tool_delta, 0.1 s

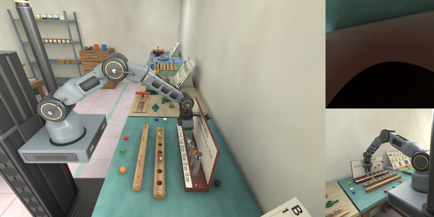R 147 513 646, 17 98 0, 1 0 -100, 31. Base. Camera 1388, 1 50 87, 100 -2 0

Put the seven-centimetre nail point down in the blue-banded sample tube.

R496497480500500500490
